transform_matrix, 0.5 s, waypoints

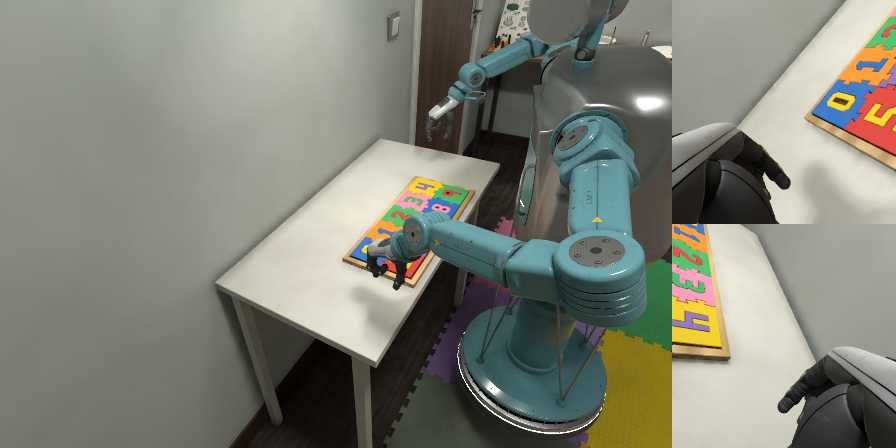R 407 -384 106, 0 0 -100, 88 47 0, 26, tips 15 18 125, 15 76 125, 6 43 74. L 428 339 107, 0 1 -100, -90 43 0, 26, tips 15 -18 124, 15 -75 125, 6 -44 74. Base. Camera 285 982 766, 29 -74 -61, -95 -31 -7
right matrix: -0.469 0.883 -0.001 0.407 0.883 0.469 0.001 -0.384 0.001 -0.001 -1.000 0.106; gripper: 0.026; thumb: 0.015 0.018 0.125; index: 0.015 0.076 0.125; middle: 0.006 0.043 0.074
left matrix: -0.428 -0.904 0.001 0.428 -0.904 0.428 0.006 0.339 -0.006 0.002 -1.000 0.107; gripper: 0.026; thumb: 0.015 -0.018 0.124; index: 0.015 -0.075 0.125; middle: 0.006 -0.044 0.074
base: 0.000 0.000 0.000

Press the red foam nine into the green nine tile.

right matrix: -0.469 0.883 -0.001 0.407 0.883 0.469 0.001 -0.384 0.002 -0.001 -1.000 0.106
left matrix: -0.273 -0.962 -0.003 0.469 -0.962 0.273 0.004 0.239 -0.003 0.004 -1.000 0.072; gripper: 0.025; thumb: 0.015 -0.019 0.124; index: 0.015 -0.075 0.126; middle: 0.006 -0.043 0.075
base: -0.001 0.000 -0.001
